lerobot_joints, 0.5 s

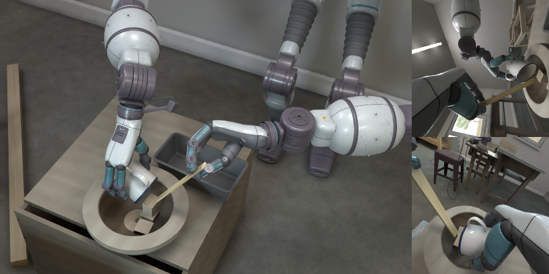R joints 52 51 -29 101 33 -59 49, 726 -369 485, -5 15 -99, 97 -23 -8, 74, tips 22 10 153, 30 106 155, 6 104 155. L joints 72 24 -67 99 -48 -10 30, 753 -195 623, 88 -35 -32, 19 88 -44, 0, tips 22 -48 153, 29 -68 155, 6 -66 154. Torso joints 241. Camera 1464 14 1483, -68 -18 -71, -31 95 5
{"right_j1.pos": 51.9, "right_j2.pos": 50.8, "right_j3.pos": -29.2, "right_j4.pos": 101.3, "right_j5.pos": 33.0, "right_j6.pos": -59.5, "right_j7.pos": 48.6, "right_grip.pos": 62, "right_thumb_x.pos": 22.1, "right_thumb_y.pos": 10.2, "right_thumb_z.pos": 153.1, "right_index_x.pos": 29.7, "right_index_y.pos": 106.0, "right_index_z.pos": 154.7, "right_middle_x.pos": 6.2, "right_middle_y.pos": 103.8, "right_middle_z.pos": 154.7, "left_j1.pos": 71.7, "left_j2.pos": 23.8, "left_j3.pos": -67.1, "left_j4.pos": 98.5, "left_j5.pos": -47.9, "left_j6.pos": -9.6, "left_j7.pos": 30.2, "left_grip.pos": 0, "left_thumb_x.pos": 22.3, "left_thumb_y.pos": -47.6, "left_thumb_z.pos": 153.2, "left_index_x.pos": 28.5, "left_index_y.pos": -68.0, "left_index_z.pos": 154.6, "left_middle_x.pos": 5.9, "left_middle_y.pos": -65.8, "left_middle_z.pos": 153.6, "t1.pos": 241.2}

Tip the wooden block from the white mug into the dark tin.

{"right_j1.pos": 54.6, "right_j2.pos": 46.4, "right_j3.pos": -33.6, "right_j4.pos": 99.9, "right_j5.pos": 22.8, "right_j6.pos": -65.9, "right_j7.pos": 49.4, "right_grip.pos": 50, "right_thumb_x.pos": 24.4, "right_thumb_y.pos": 39.2, "right_thumb_z.pos": 150.1, "right_index_x.pos": 29.6, "right_index_y.pos": 86.6, "right_index_z.pos": 153.5, "right_middle_x.pos": 6.5, "right_middle_y.pos": 94.9, "right_middle_z.pos": 152.6, "left_j1.pos": 56.4, "left_j2.pos": 15.6, "left_j3.pos": -49.2, "left_j4.pos": 92.3, "left_j5.pos": -57.6, "left_j6.pos": 5.4, "left_j7.pos": 27.4, "left_grip.pos": 0, "left_thumb_x.pos": 23.6, "left_thumb_y.pos": -68.5, "left_thumb_z.pos": 145.2, "left_index_x.pos": 29.1, "left_index_y.pos": -55.8, "left_index_z.pos": 150.3, "left_middle_x.pos": 6.3, "left_middle_y.pos": -57.9, "left_middle_z.pos": 149.6, "t1.pos": 241.2}
